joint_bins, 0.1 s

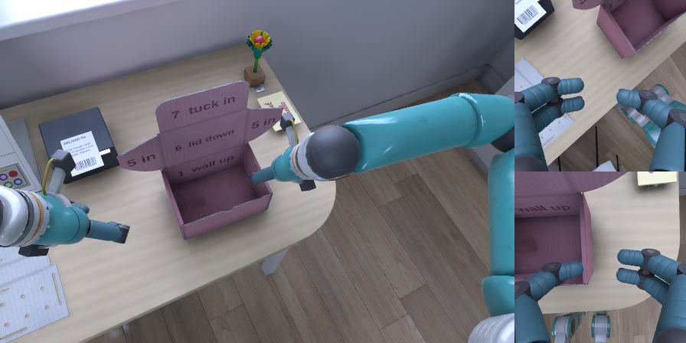R joints 117 68 -72 126 -105 86 -5, 510 -126 107, 40 1 -92, 1 -100 -1, 35, tips 0 -27 129, 12 26 130, -12 25 130. L joints 112 90 -57 119 -71 78 -71, 486 191 195, 20 -34 -92, -66 -74 13, 34, tips 0 26 130, 12 -25 130, -12 -25 131. Torso joints 320. Base. Camera 238 109 746, 39 -27 -88, -40 -91 11

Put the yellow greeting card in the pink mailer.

126 141 132 129 138 128 116 72 128 128 128 128 128 128 128 128 128 128 128 128 128 128 128 128 68 128 128 128 128 128 128 128 128 128 128 128 128 128
